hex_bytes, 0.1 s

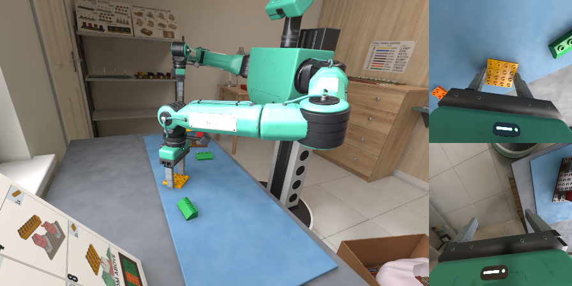R -176 209 1137, -1 100 1, 24 1 -97, 110. L -101 379 564, 1 100 -1, -31 0 -95, 63. Base. Camera 401, 3 40 91, 100 -6 0

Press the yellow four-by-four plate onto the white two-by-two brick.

8008008008008008000007F97F97858008008008AA800800800
